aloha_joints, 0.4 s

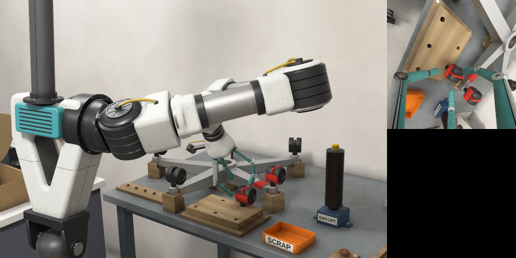R joints 122 60 -121 130 -115 71 -97, 509 -227 115, 49 -7 -87, 86 -12 49, 62, tips 0 -38 199, 32 18 199, -33 19 199. Torso joints 275. Base. Camera -840 -948 727, 81 52 -28, 53 -85 -4
[2.137, 1.044, -2.106, 2.276, -2.010, 1.232, -1.684, 0.36, 0.000, -0.038, 0.199, 0.032, 0.018, 0.199, -0.033, 0.019, 0.199, 0.275, 0.000, 0.000, 0.000]

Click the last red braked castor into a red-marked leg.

[2.109, 1.029, -2.113, 2.250, -2.032, 1.216, -1.679, 0.36, 0.000, -0.038, 0.199, 0.033, 0.018, 0.199, -0.033, 0.019, 0.200, 0.275, 0.000, 0.000, 0.000]
